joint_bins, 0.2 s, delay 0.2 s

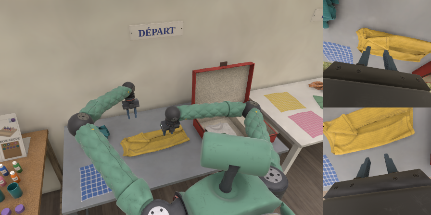R joints 87 34 -83 121 -105 95 86, 667 -18 192, 26 0 -97, 0 -100 0, 40. L joints 106 27 -115 74 -62 89 -140, 901 162 183, -26 0 -97, 0 -100 0, 37. Torso joints 621. Base. Camera -269 357 1192, 74 -26 -62, -32 -95 1

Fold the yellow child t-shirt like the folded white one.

128 128 128 128 128 128 128 94 129 129 126 134 126 120 152 81 128 128 128 128
